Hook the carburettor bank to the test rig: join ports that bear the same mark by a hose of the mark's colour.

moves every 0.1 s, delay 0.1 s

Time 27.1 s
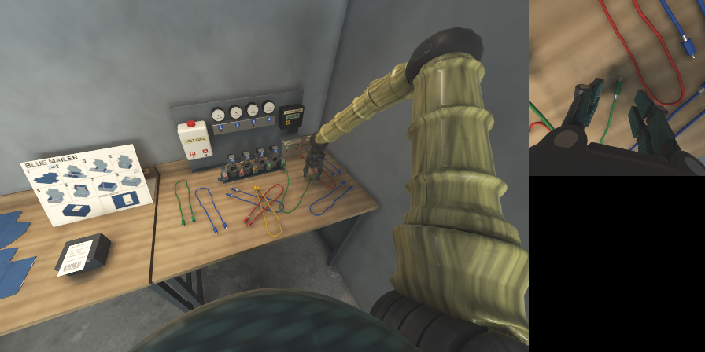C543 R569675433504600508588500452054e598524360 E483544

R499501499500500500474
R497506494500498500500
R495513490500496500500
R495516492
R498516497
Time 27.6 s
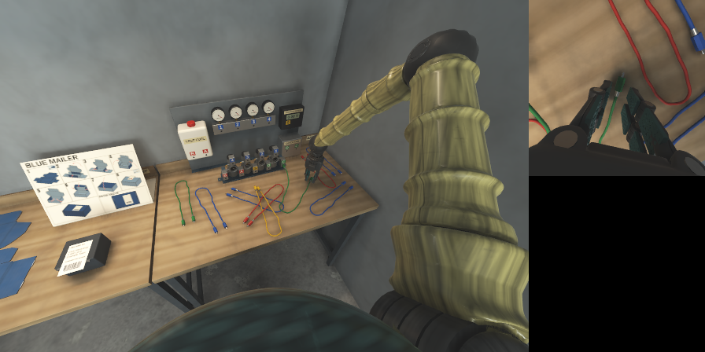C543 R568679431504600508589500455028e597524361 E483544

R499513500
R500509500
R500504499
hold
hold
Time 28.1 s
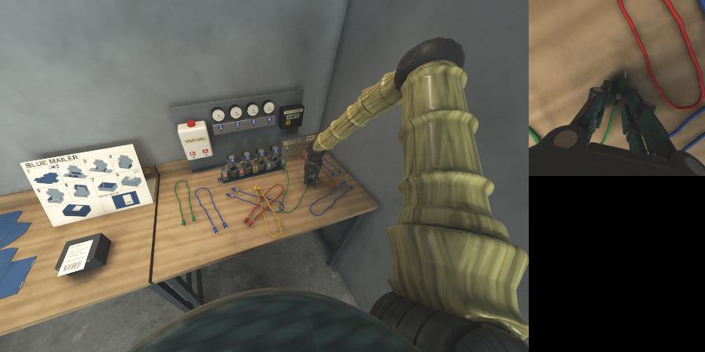C543 R567684431504600508589500455028e595528363 E483544

R500501500500500500490
R500501500500500500490
R500501500500500500490
R500501500500500500483
hold
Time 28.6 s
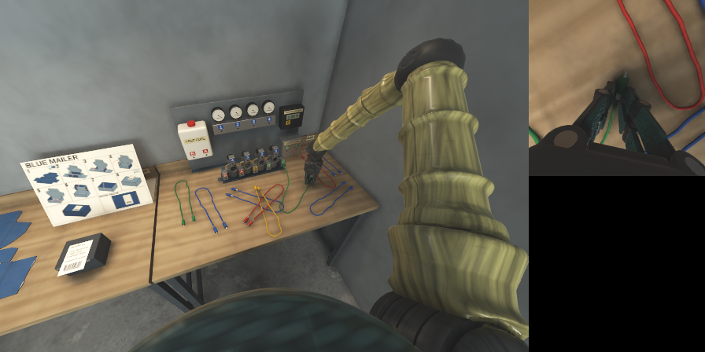C543 R568684430504600508589500455018e595528363 E483544

hold
hold
hold
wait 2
R499487499e503491495
R499472499501498499500e507481489
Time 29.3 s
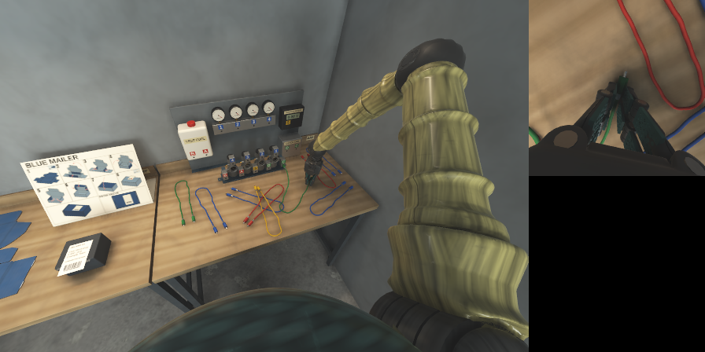C543 R568684431503600508589500455013e595528363 E483544

R500456500501492499500
R501446500500485500500
R503445502500481500500
R506453503500479499500e532485476
R507467510500481499500e528497484
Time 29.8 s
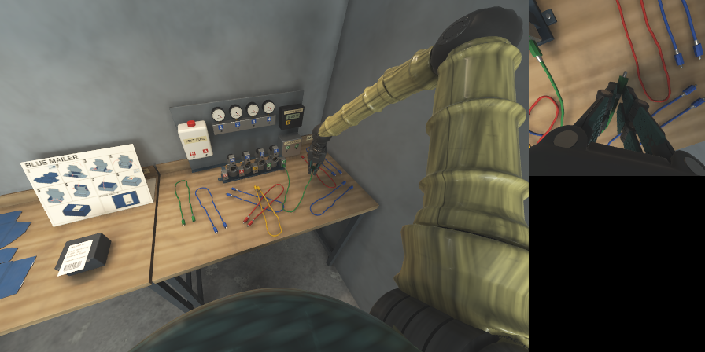C543 R568661431502599510596500473013e605515353 E483544

R506482518500484500500
R500498532501482500500
R493508545501478500500
R488516552502477500500e492543526
R485522554502479500500e485547528
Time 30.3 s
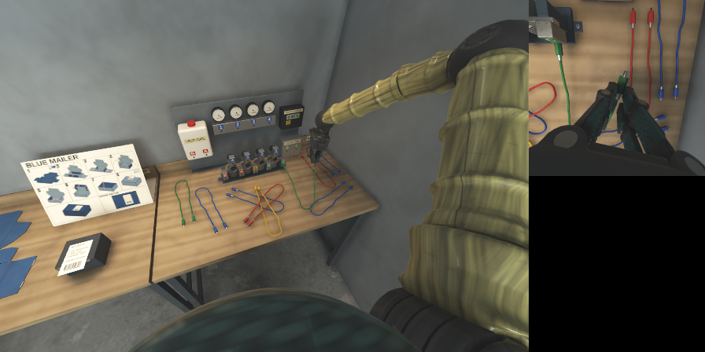C543 R569653445499599511599500510013e613522353 E483544

R486528550502485500500e477546528
R486531544502492500500e473545526
R488528532
R491523521
R496512510
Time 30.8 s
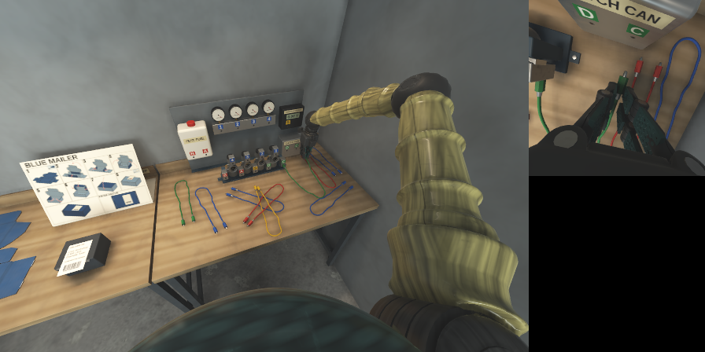C544 R562667469496599511594500533013e601546366 E483544

R498504502
hold
hold
R495500507
R491500514500500501500
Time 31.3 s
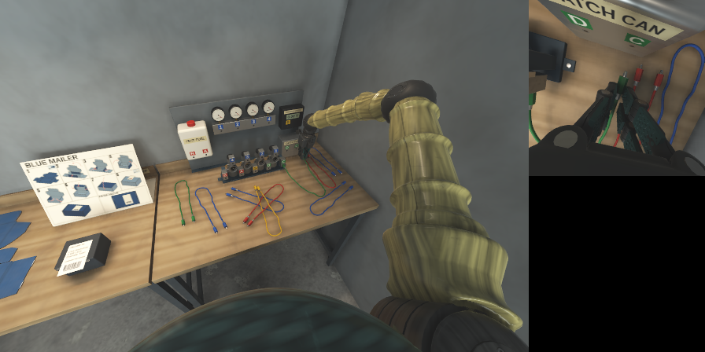C543 R561670472496599512594499533013e598550368 E483544

R491500516
R494500513
R496499510
R497498508
R497499506
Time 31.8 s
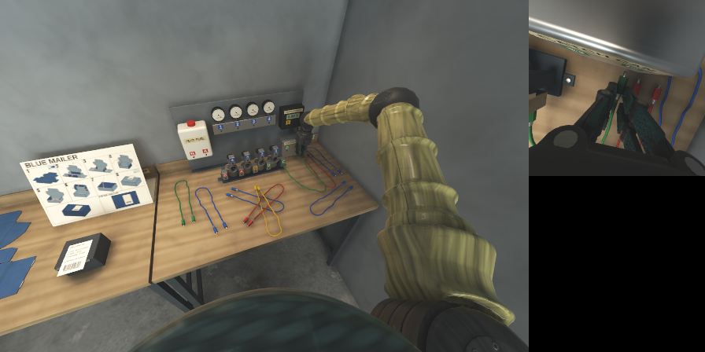C543 R558671479495599512594500533013e592555371 E483544

R498500505
R497499503
hold
hold
R497497505
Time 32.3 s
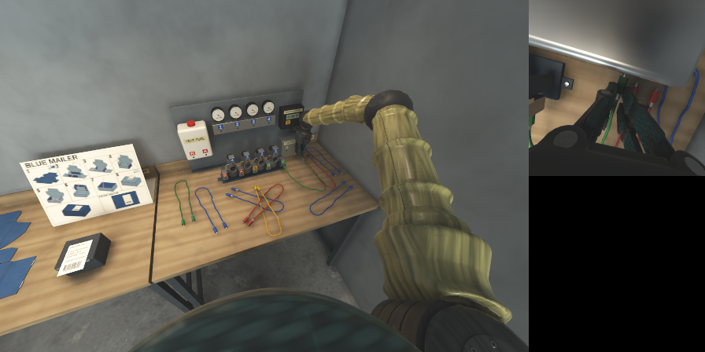C543 R557671481496599512594500533013e590557372 E483544

R496495507
R495495509
R495495509
R496495508
hold
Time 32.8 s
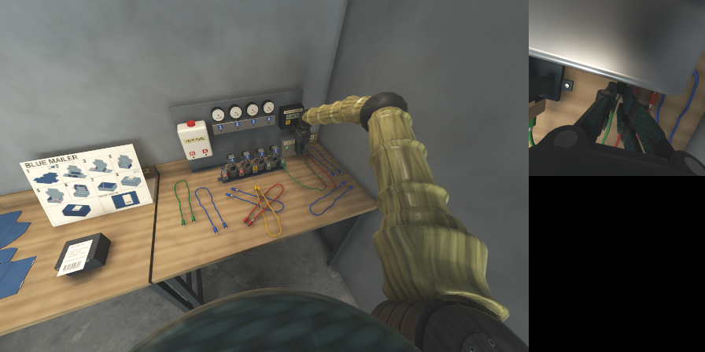C543 R557670482496599510594500533013e588559373 E483544

hold
R498497502502500500500
R499499498501500500500
R499499498
R499499498
hold
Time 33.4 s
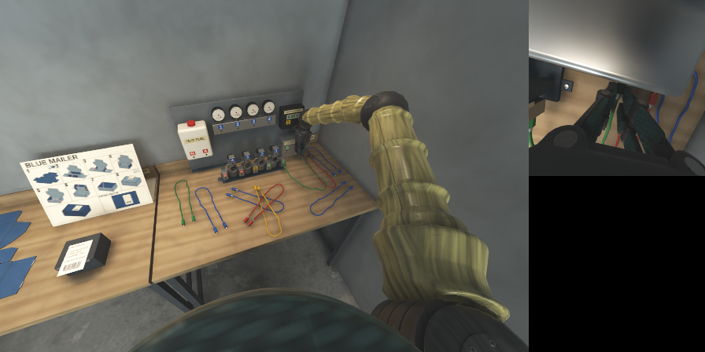C544 R557671482497599510595500533013e588558373 E483544

hold
R498499499500500500513
R498499500
hold
hold
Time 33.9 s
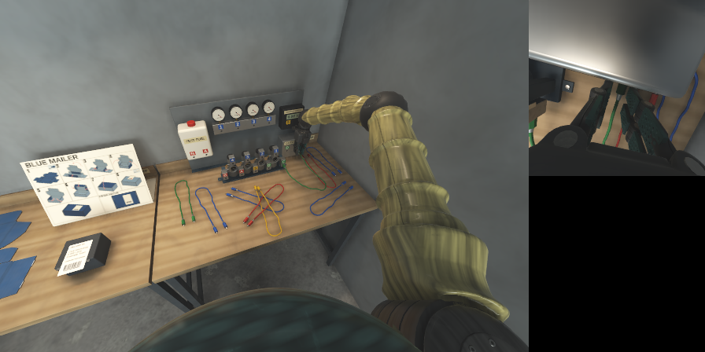C543 R557670482496599510595500533026e588558373 E483544

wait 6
R500499499
hold
hold
R500499500
hold
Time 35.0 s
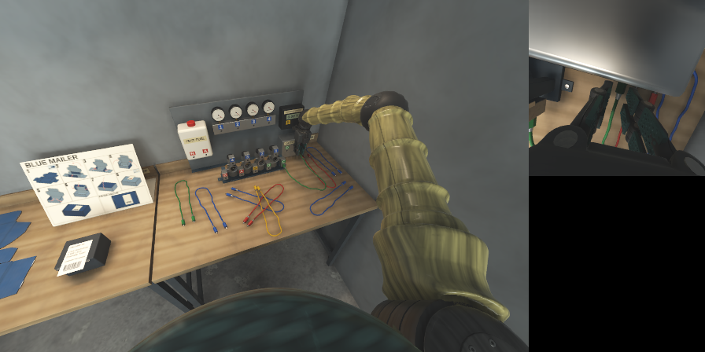C543 R557670482496599510594500533026e588558373 E483544

R500497499500500500528
R501485495
R503472489e517476491
R508462475501498500500
R513461459500495500500
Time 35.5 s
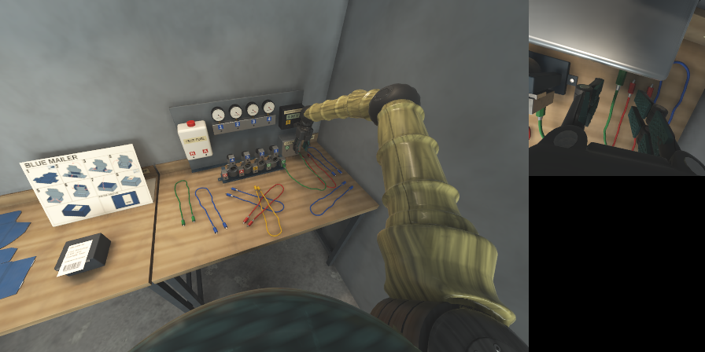C544 R558663478496599511594500533054e592553371 E483544

R516464448499489500500
R515470445499483500500e551465465
R508476446499480500500
R498481450498480500500
R484485455498479500500
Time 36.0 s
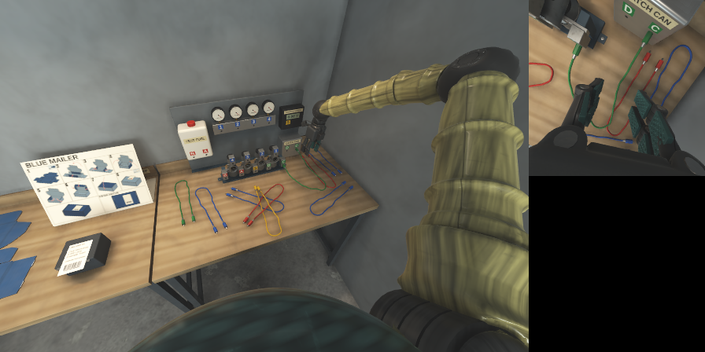C543 R565646451494599511582499557054e616531354 E483544

R471490459499478500500e512490488
R457495464499474499500e500495498
R447499468499470499500e488498507
R440503472499467500500e481500512
R436503472499465500500e477503515
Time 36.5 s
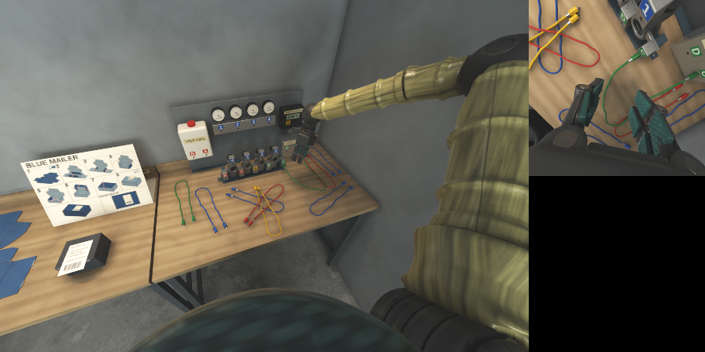C543 R544643431491599506545499589054e620525350 E483544

R437502472499464500500e474504516
R437503472499463500500e470505518
R436503473500462500500e468506518
R437503473500462500500e465507518
R437503472499462500500e462508518
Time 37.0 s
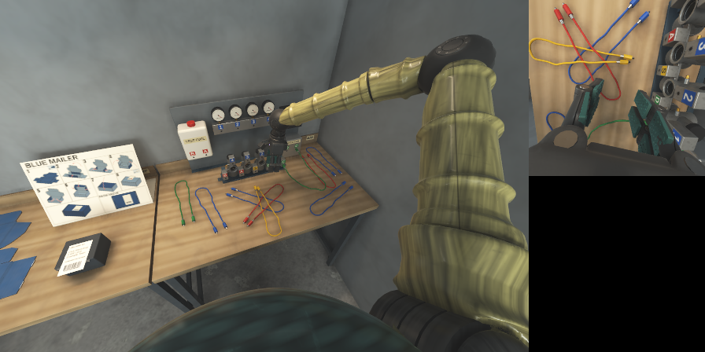C543 R510644416491600499477499597054e605526358 E483544

R437503473500462500500e459509518
R438503473500462500500e458509516
R438503473500462500500e455510515
R438503473500463500500e452511514
R438503473500464501500e449511512
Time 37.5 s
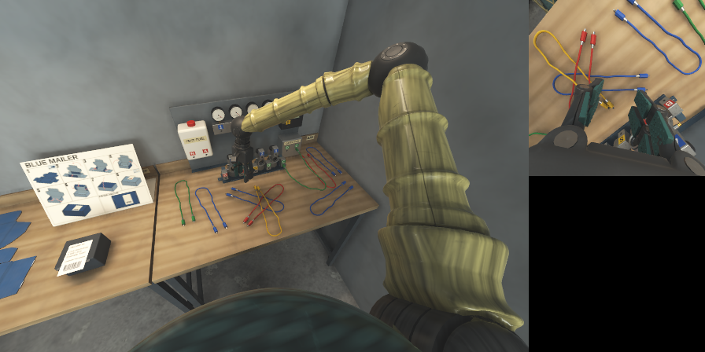C543 R476646401495600493418500557054e581530368 E483544

R437503472500465501500e448510509
R438503472500467500500e447512507
R439506473500469500500e446514505
R440510474500471501500e445517503
R445519476500475501500e448520501
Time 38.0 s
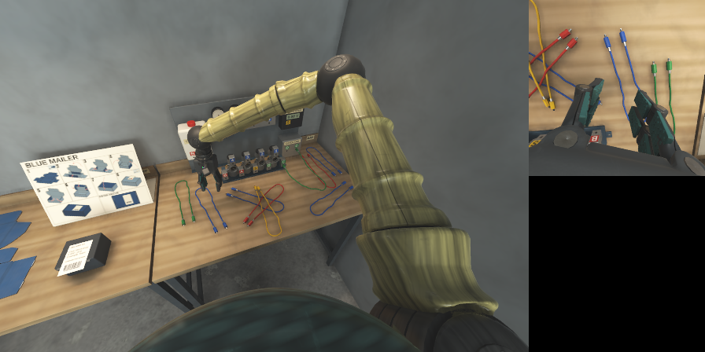C543 R442649386501600491400500497054e552537372 E483544

R452528479501478500500e451525500
R461540484501480500500e457532500
R470546488500483501500e464535500
R480543491500490501500e474529499
R488533495501495501500e482522499
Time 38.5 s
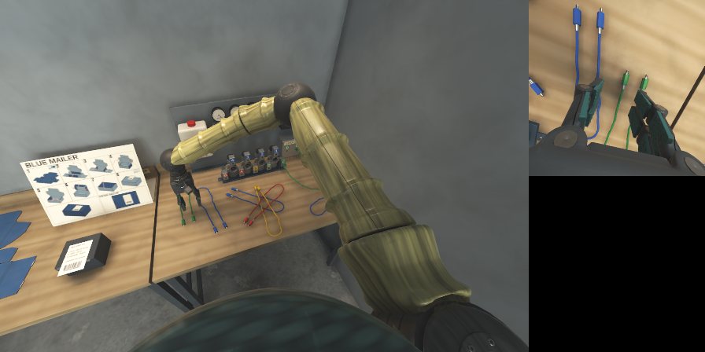C543 R420668376504600492409500460054e526552372 E483544

R495518498e493513500
R499506499
hold
hold
hold
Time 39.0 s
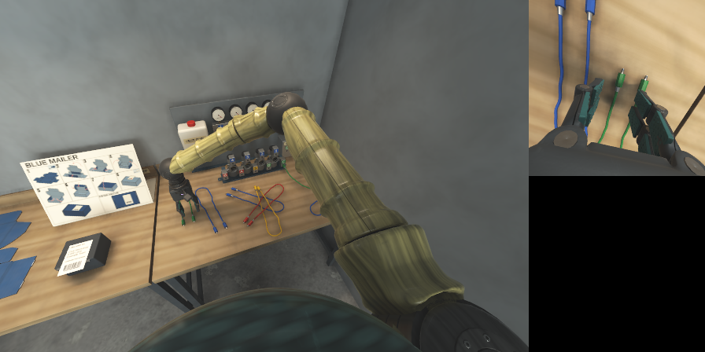C543 R418675375503600493410500457054e521558372 E483544

hold
R501500501
hold
hold
hold
R500504499500500500474
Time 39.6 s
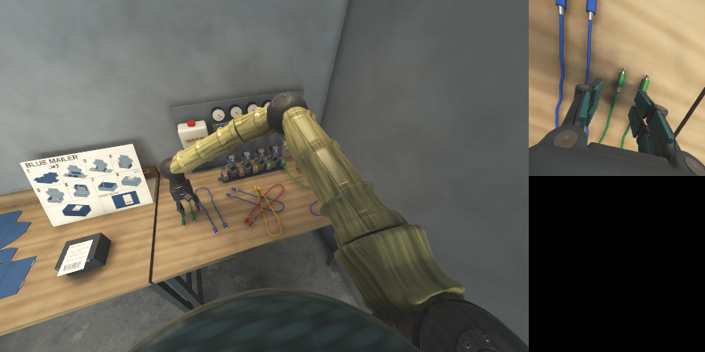C543 R418675375503600493410500457054e521558372 E483544

R500507498
R500508498499500500500
R500508499
R501512499
R500515500
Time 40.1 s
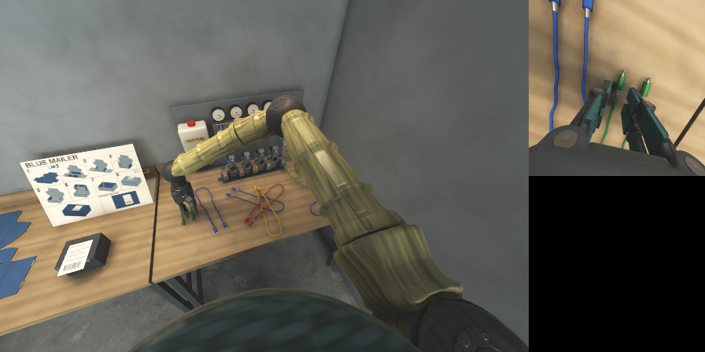C543 R418679374503600492410500457028e520561372 E483544

R500513500
R500509500
R500505499
hold
R500502499500499499500
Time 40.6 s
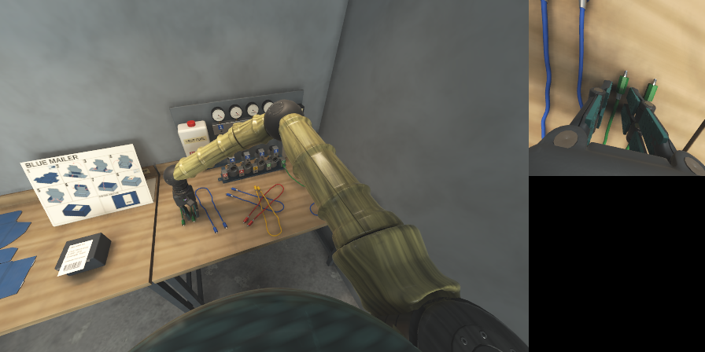C543 R418683375503600492409500457028e519564372 E483544

hold
hold
R500502499499500500472
hold
hold
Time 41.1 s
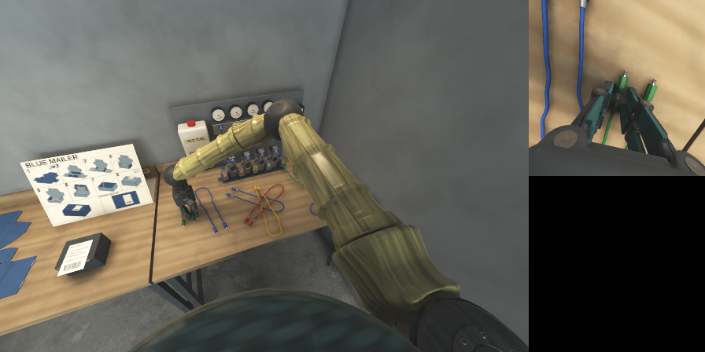C543 R418683375503600492410500457015e519563372 E483544

hold
hold
hold
R500486499e503492500
R500469500501501500500e507481500
R501450501500503500500e513471500
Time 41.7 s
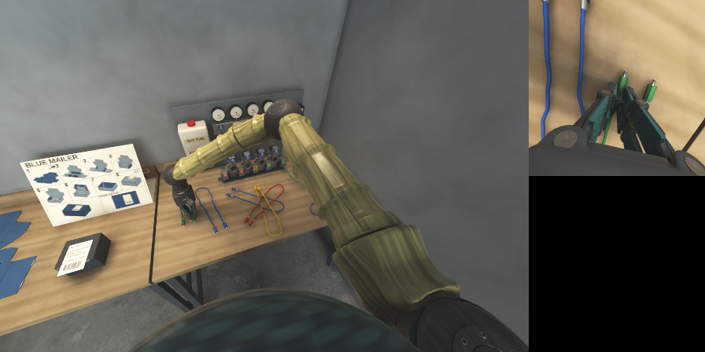C543 R418681374504600492410500457013e520562372 E483544

R502437502500505500500e514462498
R503432503500511499500e515459496
R502431503499518499500e516459494
R503432504499523500500e516459493
R503431505499525500500e516459491
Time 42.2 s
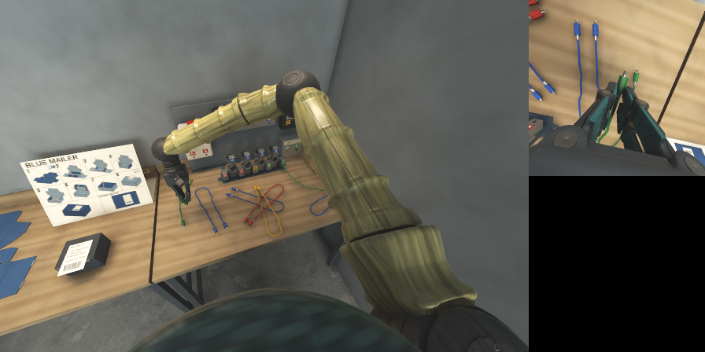C543 R419649376502600492404500473013e527542370 E483544

R503431504499527500500e515458488
R503432504499529500500e514458486
R502431504500531500500e513458484
R503432504500532499500e512459482
R504432505499534500500e511458479
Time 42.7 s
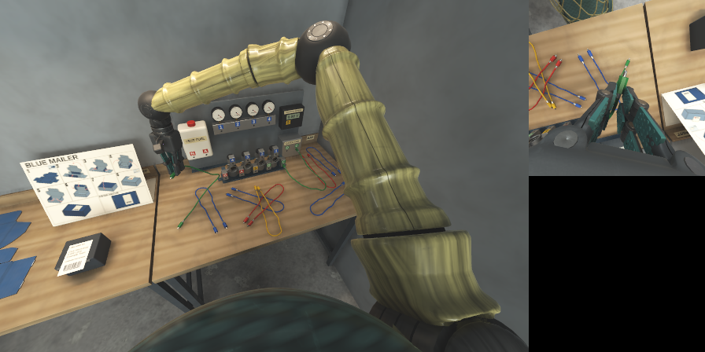C543 R421611378497600491403499526013e536519364 E483544

R505432505499535500500e511458477
R507432505500536500500e512459475
R510432505500537500500e513460473
R514432506500537500500e514461471
R518435507500536500500e515463471
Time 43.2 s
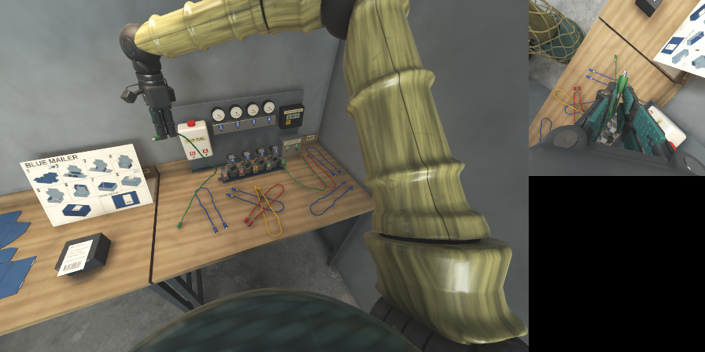C543 R425574381492599494441500581013e543496350 E483544

R523441508500534500500
R529449509500532500500
R534459510500531500500
R538469510500530500500
R544479511500531500500e529482479
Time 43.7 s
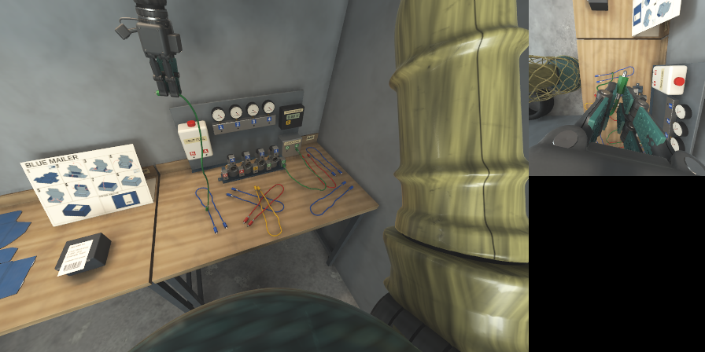C543 R439544386489599500501500600013e554478335 E483544

R549486512500533500500e532484479
R554491513500533500500e531485477
R558492513500532500500e531485475
R561491513500531499500e532487475
R563491514500529499500e531490476
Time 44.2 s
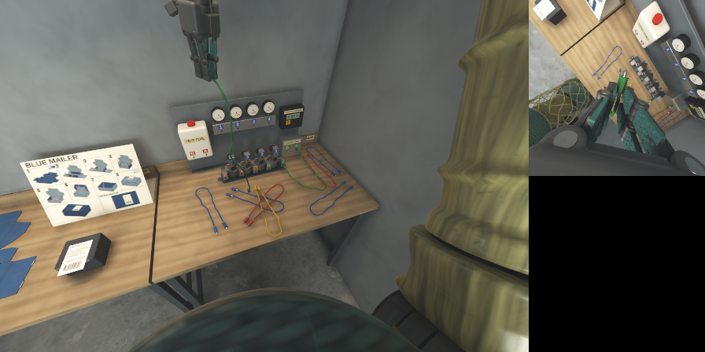C543 R466536393490599507559501581013e572469322 E483544

R563493514500526499500e530492477
R563493514500524499500e529494479
R559495513500522499500e526496481
R554498511500519499500e523498484
R547502510500511499500e522502490
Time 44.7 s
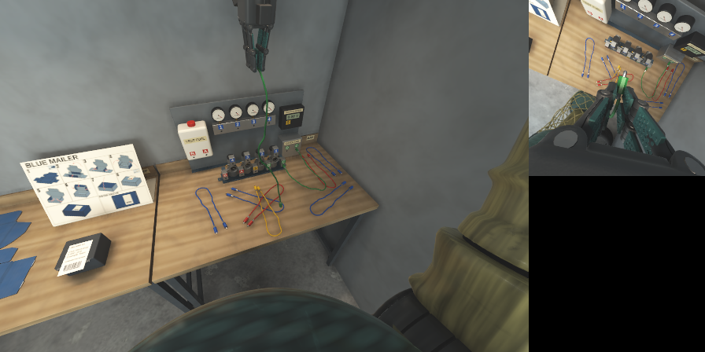C543 R501533401494599511590501543013e589466310 E483544

R539507508500505499500e522505495
R530517506e519507499
R522527504e516507502
R512540502e511508506
R503549499e505508510
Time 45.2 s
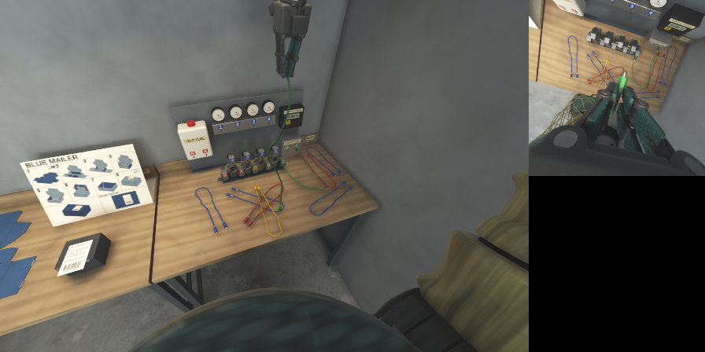C543 R521540405496599511594501533013e601468308 E483544

R494554497e498507513
R485554495e491505515
R476552492e482503517
R469549490e476502518
R464547489e470502520
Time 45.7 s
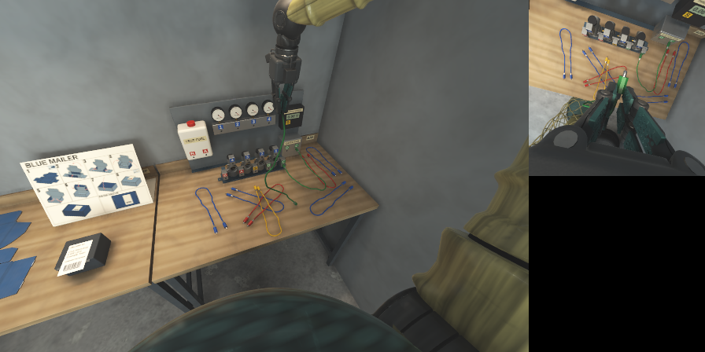C543 R516568403496599511594500533013e598472315 E483544

R461547489e465503521
R460547489e461505521
R459547489e458506522
R459546489e456508522
R462545491e456510521
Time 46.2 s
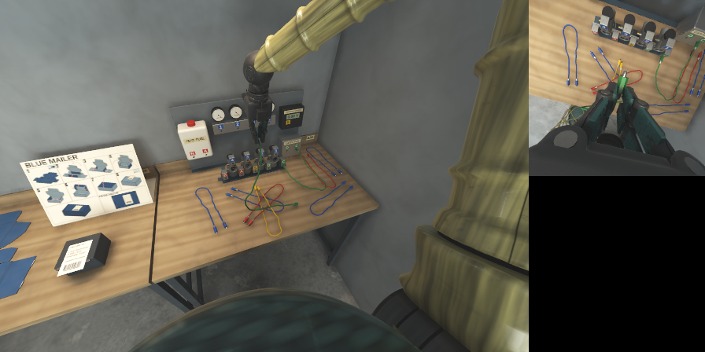C543 R496595397496599511594500533013e577474327 E483544

R472546495e462513521
R484545500e471516521
R501545508e484519521
R516545515501500500500e495522522
R529544521
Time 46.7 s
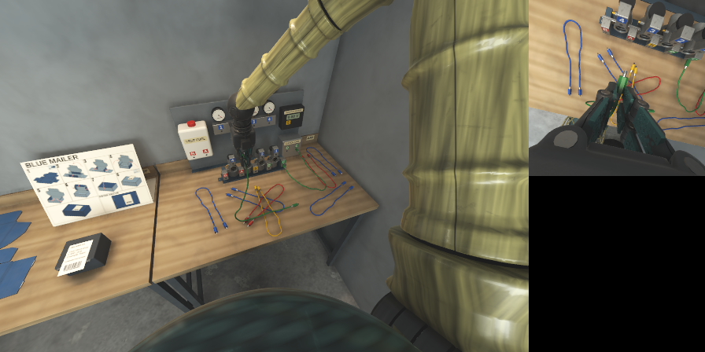C543 R485620396496599511594500533013e559482338 E483544

R539544526
R543545527
R543545527e519531523
R542546528
R539547530
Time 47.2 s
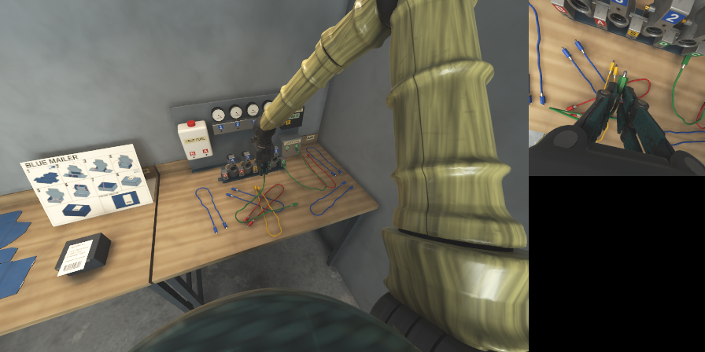C543 R504645409496599511594500533013e566497351 E483544

R531547531
R521546531e507542524
R509538526
R500527520
R496513510
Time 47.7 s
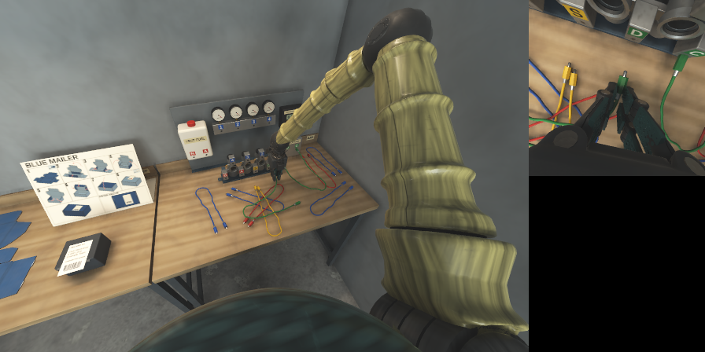C544 R518670425496599511594500533013e572518364 E483544

hold
hold
hold
hold
hold
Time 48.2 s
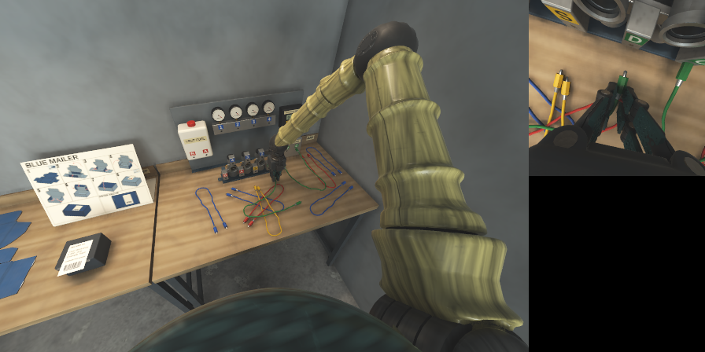C543 R518674428496599512594500533013e570522366 E483544

R499499500
hold
R499499500
hold
hold
